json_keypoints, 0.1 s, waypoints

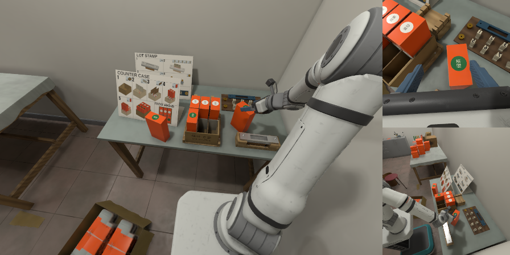R 582 -97 226, 56 44 -70, 61 -79 -1, 85. Base. Camera -1 156 750, 62 5 -78, 8 -100 0
{"arm": {"points": [515.1, -148.9, 310.9, 550.5, -54.8, 226.8, 614.5, -138.5, 226.2]}, "base": [0.0, 0.0, 0.000]}

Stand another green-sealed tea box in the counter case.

{"arm": {"points": [526.2, -164.1, 301.9, 562.9, -69.2, 219.3, 628.0, -152.1, 220.2]}}
